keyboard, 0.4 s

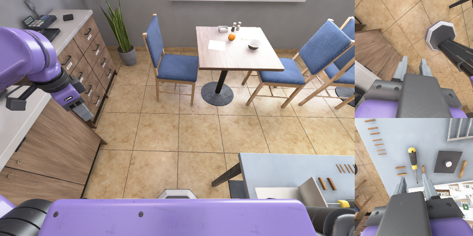R 706 500 13, 0 100 0, 3 0 -100, 44. L -302 369 259, 0 100 0, 70 0 -71, 34. Base. Head 0 57. Camera 685, 0 84 54, 100 0 0

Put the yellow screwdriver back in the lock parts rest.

esc
